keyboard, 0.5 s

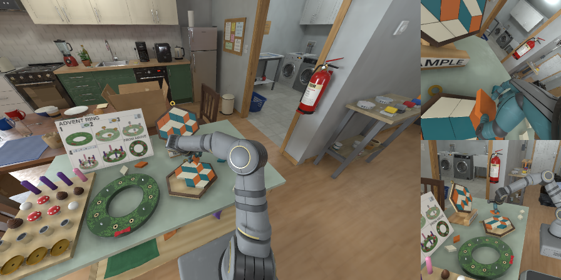R -77 555 521, 0 100 2, 72 -1 69, 21, tips 14 16 91, 14 61 92, 6 37 55. Base. Camera 1450, 0 63 78, 100 0 0

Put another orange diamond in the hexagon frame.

> a77 f23 s42 i1 e14 j1 x15
